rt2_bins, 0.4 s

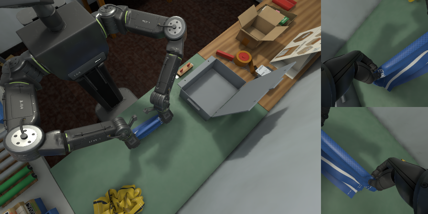R 498 -57 129, -35 1 -94, 94 -3 -35, 1, tips 15 31 104, 17 45 105, 3 45 105, -11 41 102, -23 41 92. L 513 129 131, -35 2 -94, -94 4 35, 0, tips 15 -31 104, 17 -44 105, 3 -43 104, -11 -39 103, -23 -40 92. Base. Camera 690 -35 951, -26 23 -94, 67 74 -1

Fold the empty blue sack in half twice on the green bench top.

0 129 128 127 128 128 128 255 128 128 128 128 128 128 128 128 128 128 128 128 128 128 128 129 128 127 128 128 128 255 128 128 128 128 128 128 128 128 128 128 128 128 128 128 128 128 128 128
